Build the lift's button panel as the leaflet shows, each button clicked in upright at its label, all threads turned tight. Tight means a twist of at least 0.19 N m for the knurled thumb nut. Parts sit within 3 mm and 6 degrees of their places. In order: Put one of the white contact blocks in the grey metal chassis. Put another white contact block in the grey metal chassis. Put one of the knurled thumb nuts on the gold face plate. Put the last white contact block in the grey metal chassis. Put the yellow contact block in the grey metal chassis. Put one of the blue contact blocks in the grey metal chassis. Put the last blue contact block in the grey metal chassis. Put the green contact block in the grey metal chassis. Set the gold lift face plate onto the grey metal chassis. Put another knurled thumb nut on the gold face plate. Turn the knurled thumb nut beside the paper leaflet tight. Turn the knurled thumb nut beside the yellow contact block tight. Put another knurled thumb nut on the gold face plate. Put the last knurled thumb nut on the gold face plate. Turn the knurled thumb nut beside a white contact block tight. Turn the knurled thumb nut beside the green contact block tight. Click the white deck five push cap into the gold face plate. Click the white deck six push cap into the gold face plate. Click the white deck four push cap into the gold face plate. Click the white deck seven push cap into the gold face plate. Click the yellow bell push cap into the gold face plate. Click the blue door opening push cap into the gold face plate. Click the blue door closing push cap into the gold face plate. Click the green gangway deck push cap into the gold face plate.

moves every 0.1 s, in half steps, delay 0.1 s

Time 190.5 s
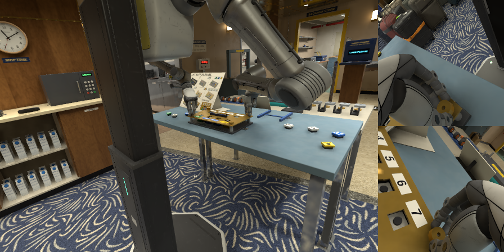C519 R575572486499600499534501594015t516534634i527565635m506565634r489546560e574523374 L496572513501600501476499597016t516465634i526432635m507434635r489453560e424476573

R499496502501628496500t501517494i498492497m500494497 L497496498500628503500t502482494i499509497m499507497
R499496502500628497500t500502500i500499500m500499500 L497496498500628503500t500499500i500501500m500501500r500501500
R497496500500612497500t500501500i500501500m500501500 L497496498500610503500t500501500i500499500m500499500
R497496500498580496500t500501500e431514586 L498496499502578504500e588496484
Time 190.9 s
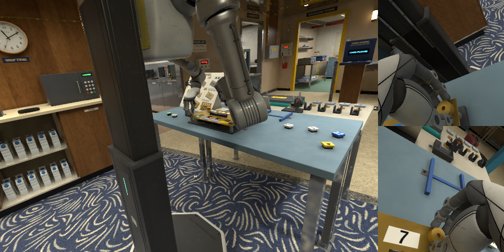C519 R575572486499600501594501533017t515531634i527565635m506565635r489546560e543541389 L496572513502600500561499580018t516467635i526432635m507434635r489453560e453473575

R496498499498534496500t500501499i500502500m500501500 L498498499503532502500t500499500i500499500m500499500
R497498498498486499500t500500499m500501499 L501498498502482501500t500500499i500498500
R496498495498444499500t500497499i500505500m500504499e565486443 L500498500500436500500t500503499i500495500m501497499
R498498496500412500500t499495500i499507500m500507500r500498505 L500498500500400500500t499506499i500495500m501494499r500502505
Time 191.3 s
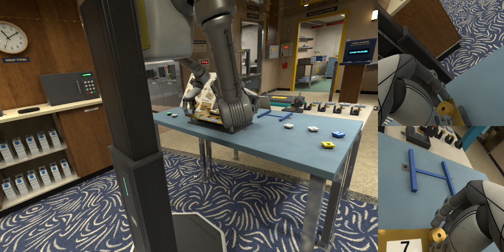C519 R575572487500600500598500520021t515531634i527567635m506568634r489546560e535543398 L496571513500600500570500572022t515469634i526430635m507431635r489454560e462472573

R500498497500394500500t499496500m501507500r500499506e621456407 L498498499500380500500t499505500m500493500r500503507
R500496497502388501500t500499501m501503501r500499506 L498500499500374497500t500502500m499497500r500502508
R500496497500388503500r500499506 L498498499500374497500m499500500r500500506
R500496497500392503500e640406452 L498498499498378496500m500501500
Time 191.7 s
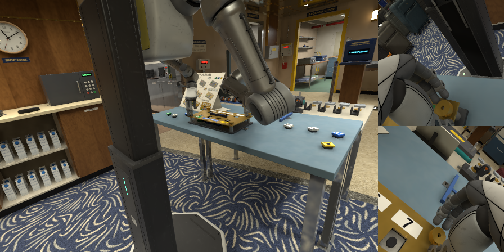C519 R575572486501600499559500581031t515527634i526573635m507575635r489545567e557535380 L496572514499600501495499600032t515473634i526426635m507425635r489457568e439473575

R502496497500398503500r500499503 L500496497498384496500t500500501m500501501r500500502
R502496497500402503500 L498498496498390496500
R501496498500404503500r500500501 L496498495499392494500
R501498498500400503500 L498498496501388496500e360632356
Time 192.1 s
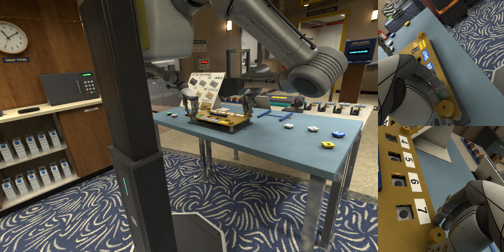C519 R574572486502600499492501600031t515527634i526574635m507575635r489543571e583515374 L496571513498600500425499566031t515473634i526426635m507426636r489457571e410484567

R504498498499396504500t500501500e604364582 L498498496502382497500
R506496499499394504500t501505500i500497500m500496500 L498498499502376497500
R504496501498392503500t501508500i500493500m500493500 L497498500504374498500
R502494501500408503500t502510500i500490500m500490500 L497498500504372498500
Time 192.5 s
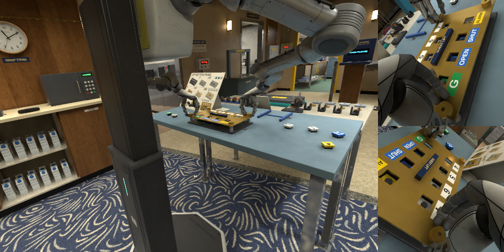C519 R575572486502600500427501569026t515530634i526572635m507572635r489544571e604490388 L496571513500600498400499490031t515473635i526426635m507426636r489457571e387511535

R497494500499436504500t501505500i499500500m500495500 L498498499504370498500t500498500m500501500e546616267
R498494499499466502500t500502499i499498499m500499499 L500498497503372500500t501495500i500504500m500505500
R498496499t501515495i498493498m500494497r500500498 L500498497504374501500t501492500i500507500m500508500e614570306
Rt502524491i498487496m500489495r500500497 L498498496503396502500t501494500i500510500m500506500e604544368
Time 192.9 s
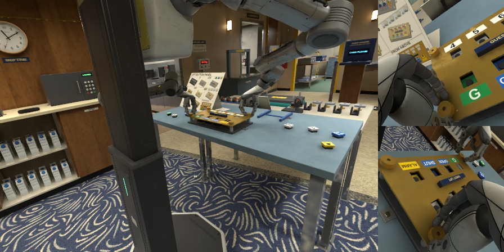C519 R575572486501600500406501535019t516533635i526569635m507568636r489544571e606485401 L496571513501600498445499416025t515470635i526428635m507429636r489457571e392534489

Rt502523491r500500497 L498498496503428502500t500499500i500505500m500506500e575524443
Rt502525491i498487496m499488495r500500497 L497498500502462501500t500497499i499501500m500504499
R496496499500500500500t502526490i498485495m499486494r500500497 Lt501484495i498506497m500510495r500500498e517506500
Rt502527489r500500497 Lt503472490i498511496m499515493r500500497
